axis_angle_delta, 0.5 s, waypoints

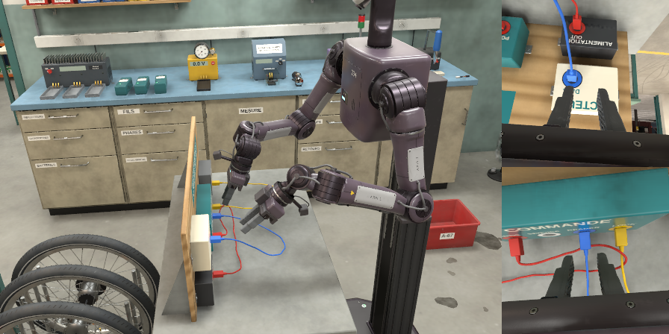R 544 -42 131, 41 -3 -91, -9 -100 -1, 29. L 520 276 234, 75 -6 -66, 8 100 1, 29. Base. Camera 652 1341 974, -13 -88 -46, -99 16 -3

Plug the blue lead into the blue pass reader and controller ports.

right position: -5.0 0.4 1.6; rotation: -0.49 0.83 0.26 0.8
left position: 0.0 0.0 0.0; rotation: -0.60 -0.75 0.27 0.1
base: 0.0 0.0 0.0
